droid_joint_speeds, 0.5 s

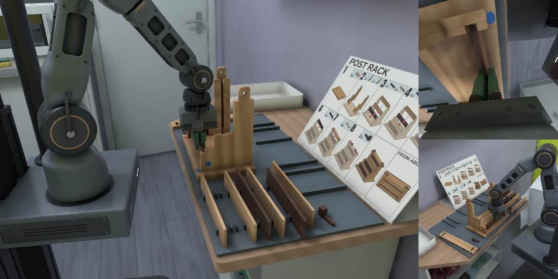R joints -22 9 132 0 38 106, 361 121 64, 1 0 -100, -99 -11 -1, 5. Torso joints 406. Base. Camera 307 -706 457, 9 90 -42, 99 -11 -2

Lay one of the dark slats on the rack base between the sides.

[0.00, 0.00, 0.00, 0.00, 0.00, 0.00, 0.76, 0.000, 0.000, 0.000, 0.000]
